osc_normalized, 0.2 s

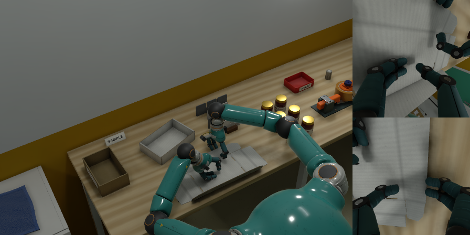R 603 -129 16, -9 2 -100, 99 -7 -10, 48, tips 0 -31 129, 12 34 132, -12 34 132. L 517 -48 25, -4 -58 -82, -5 -81 58, 17, tips 0 18 146, 12 -16 146, -12 -16 146. Camera -514 709 1444, 66 -37 -65, -54 -84 -6

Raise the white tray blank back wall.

[-0.038, 0.003, 0.060, 0.000, 0.000, 0.000, 0.49, 0.000, 0.000, 0.000, 0.000, -0.014, -0.006, 0.000, -0.013, -0.008, 0.000, 0.000, 0.000, 0.000, 0.000, 0.000, 0.32, 0.000, 0.000, 0.000, 0.000, 0.000, 0.000, 0.000, -0.008, 0.003]
